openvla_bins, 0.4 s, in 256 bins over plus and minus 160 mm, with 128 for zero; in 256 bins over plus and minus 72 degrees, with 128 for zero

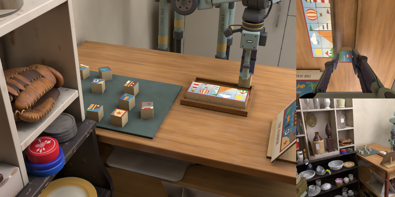R 319 -89 1234, 1 86 51, 35 -48 80, 37. Base. Camera 657, -1 -86 -52

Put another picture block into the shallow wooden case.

130 147 139 128 128 128 69 128 128 128
